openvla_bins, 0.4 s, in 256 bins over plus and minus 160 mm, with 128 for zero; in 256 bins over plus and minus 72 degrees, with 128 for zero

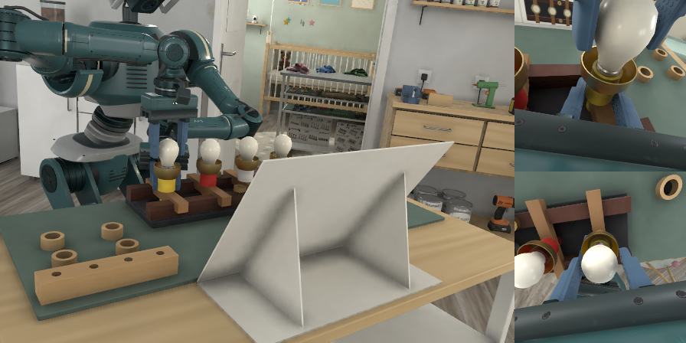R -191 -45 1055, -10 95 30, -77 12 -63, 53. L -199 27 1084, 19 65 -74, -96 -2 -27, 37. Base. Camera 444, 10 -95 -30

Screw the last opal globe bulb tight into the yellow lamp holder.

128 129 128 133 76 112 88 128 128 128 128 128 128 62 128 128 128
